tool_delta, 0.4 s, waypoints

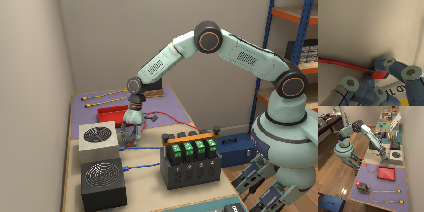R -132 743 993, -14 94 -31, -38 -34 -86, 25, tips 0 29 102, 16 5 147, -15 5 147. Base. Camera 757, -1 49 87, 100 2 0

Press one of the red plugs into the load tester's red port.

R500503478500497507485t500499499i489499496m511499496 B500500500
